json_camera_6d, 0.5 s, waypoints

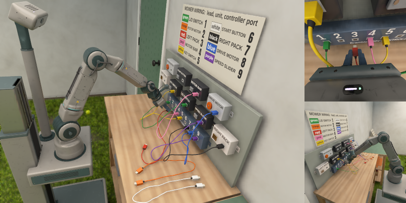R 103 48 1293, 58 60 56, 30 47 -83, 17. Base. Camera 1562, 7 -87 -48
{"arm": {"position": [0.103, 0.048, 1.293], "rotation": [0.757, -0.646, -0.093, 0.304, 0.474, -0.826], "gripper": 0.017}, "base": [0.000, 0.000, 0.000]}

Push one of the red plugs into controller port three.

{"arm": {"position": [0.103, 0.048, 1.292], "rotation": [0.757, -0.647, -0.093, 0.302, 0.473, -0.828], "gripper": 0.000}, "base": [0.000, 0.000, 0.000]}
